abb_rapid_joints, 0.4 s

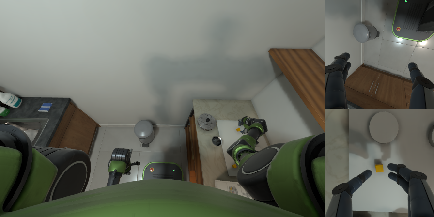R joints 52 24 49 37 -51 95, 459 -652 889, -1 -21 -98, -98 -17 4, 36, tips 0 -27 145, 12 26 146, -12 26 146. L joints -3 -44 125 0 -105 9, 173 230 953, 28 9 -96, -96 -6 -28, 126, tips 0 75 145, 12 -74 147, -12 -74 147. Torso joints 833. Base. Camera 98 0 1821, 50 1 -87, 3 -100 0
T_ROB_R: MoveAbsJ [52.0,23.9,49.2,37.0,-50.8,95.3], vmax, fine, tool0;
T_ROB_R: g_MoveTo 36.2;
T_ROB_R: Set_thumb [0.0,-27.0,145.0];
T_ROB_R: Set_index [11.5,26.1,146.3];
T_ROB_R: Set_middle [-11.5,26.5,146.1];
T_ROB_L: MoveAbsJ [-3.0,-44.1,124.8,-0.4,-104.6,8.9], vmax, fine, tool0;
T_ROB_L: g_MoveTo 126.1;
T_ROB_L: Set_thumb [0.0,75.2,145.4];
T_ROB_L: Set_index [11.5,-74.0,146.6];
T_ROB_L: Set_middle [-11.5,-74.0,146.6];
Set_torso [832.5];
Set_base [0.0,0.0,0.0];

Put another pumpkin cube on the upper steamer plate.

T_ROB_R: MoveAbsJ [52.0,26.5,40.5,41.0,-45.9,89.4], vmax, fine, tool0;
T_ROB_R: g_MoveTo 29.3;
T_ROB_R: Set_thumb [0.0,-22.5,144.0];
T_ROB_R: Set_index [11.5,21.5,145.8];
T_ROB_R: Set_middle [-11.5,23.0,145.6];
T_ROB_L: Set_index [11.5,-74.1,146.5];
T_ROB_L: Set_middle [-11.5,-74.1,146.5];
Set_base [0.1,0.0,0.0];
